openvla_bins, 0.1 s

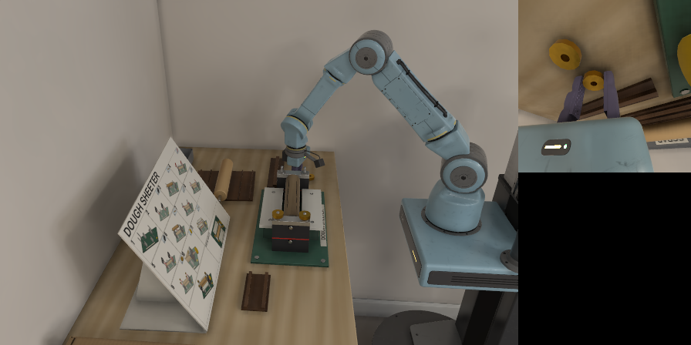R 121 15 1505, 1 86 50, -46 45 -76, 29. Base. Camera 783, -1 -87 -50

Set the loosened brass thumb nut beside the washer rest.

128 128 128 128 128 128 67 128 128 128
